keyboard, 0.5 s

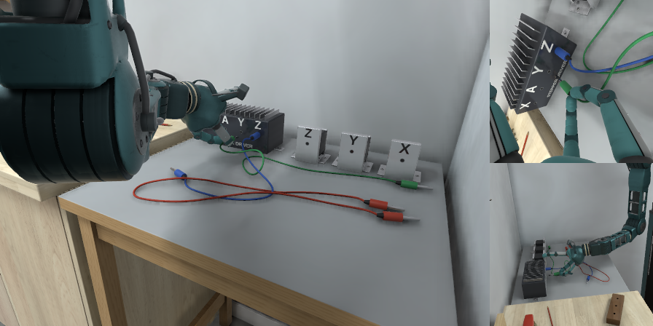R -42 220 670, 37 72 58, -39 69 -61, 74, tips 0 -116 131, 6 4 149, -11 6 151. Base. Camera 271, 1 39 92, 100 -1 0

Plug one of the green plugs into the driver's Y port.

> d1 w1 i1 l1 x14
